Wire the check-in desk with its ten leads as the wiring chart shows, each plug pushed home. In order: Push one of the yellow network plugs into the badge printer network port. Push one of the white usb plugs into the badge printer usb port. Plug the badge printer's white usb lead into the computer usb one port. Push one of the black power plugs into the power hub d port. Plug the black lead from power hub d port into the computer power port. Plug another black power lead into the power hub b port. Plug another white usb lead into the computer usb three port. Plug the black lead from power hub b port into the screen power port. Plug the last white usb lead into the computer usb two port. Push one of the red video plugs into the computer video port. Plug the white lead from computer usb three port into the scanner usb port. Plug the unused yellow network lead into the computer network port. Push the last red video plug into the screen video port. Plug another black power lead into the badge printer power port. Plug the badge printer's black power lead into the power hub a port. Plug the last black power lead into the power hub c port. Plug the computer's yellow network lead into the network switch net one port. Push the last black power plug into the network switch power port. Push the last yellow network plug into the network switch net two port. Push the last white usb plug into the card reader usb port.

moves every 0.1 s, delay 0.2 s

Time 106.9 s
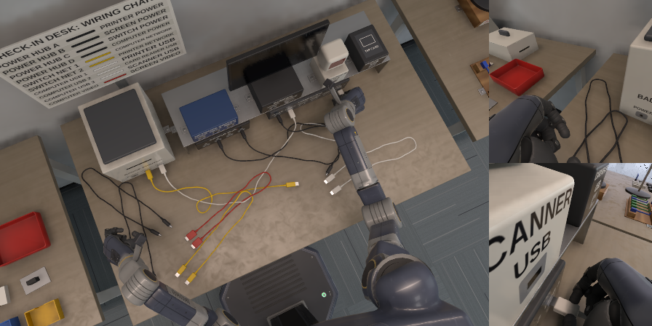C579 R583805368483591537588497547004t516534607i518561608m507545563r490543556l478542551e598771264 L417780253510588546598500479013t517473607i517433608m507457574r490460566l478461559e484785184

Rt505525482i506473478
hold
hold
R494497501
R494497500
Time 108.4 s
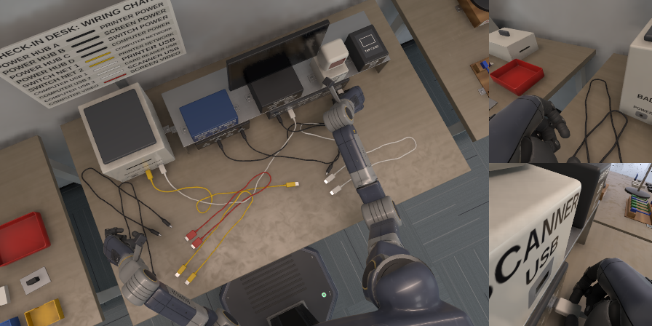C579 R582805368483591537588497547004t514535606i518561608m507545563r490543556l478542551e598771265 L417780253510588546598500479013t517473607i517433608m507457574r490460566l478461559e484785184

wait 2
R492499501
R493500499
R492500502
R491500504
R491499505
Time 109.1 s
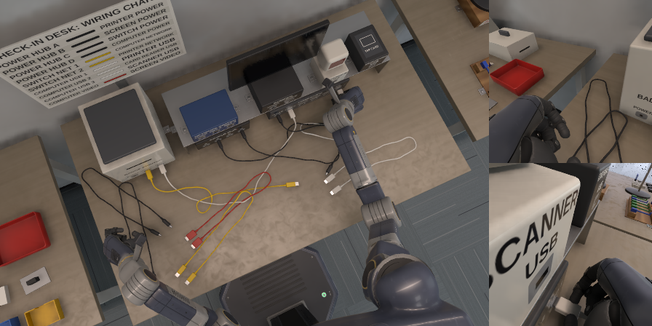C579 R582806368483591538588497547004t515535606i518561608m507545563r490543556l478542551e597771264 L417780253510588546598500479013t517473607i517433608m507457574r490460566l478461559e484785184

hold
R492498504
hold
hold
R493495502
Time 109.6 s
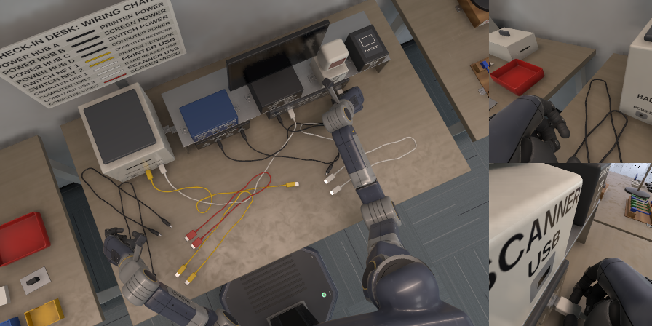C579 R582806368484591537588497547004t515534606i518561608m507545563r490543556l478542551e597771264 L417780253510588546598500479013t517473607i517433608m507457574r490460566l478461559e484785184

R494492500
R493492502
R492493504
R492494505
hold
